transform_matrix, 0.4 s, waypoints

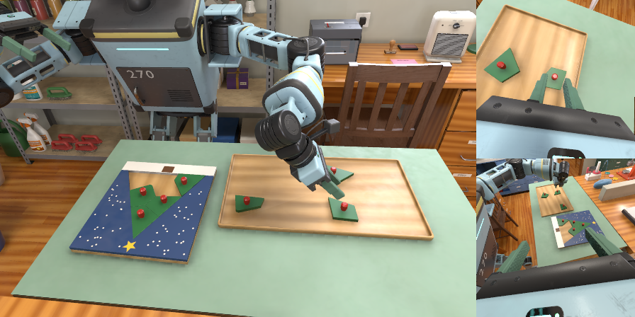R 412 -129 343, 15 85 -51, 99 -10 13, 110. L 574 574 85, -7 65 -75, 99 10 -1, 32. Base. Camera 1134 441 593, -78 -13 -61, -13 99 -4
right matrix: -0.060 0.986 0.155 0.412 0.522 -0.101 0.847 -0.129 0.851 0.131 -0.509 0.343; gripper: 0.110
left matrix: -0.072 0.995 -0.071 0.574 0.750 0.101 0.654 0.574 0.658 -0.006 -0.753 0.085; gripper: 0.032
base: 0.000 0.000 0.000

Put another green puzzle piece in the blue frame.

right matrix: -0.060 0.986 0.154 0.412 0.522 -0.101 0.847 -0.129 0.851 0.131 -0.509 0.343
left matrix: -0.121 0.987 -0.106 0.575 0.740 0.161 0.654 0.590 0.662 0.001 -0.749 0.066
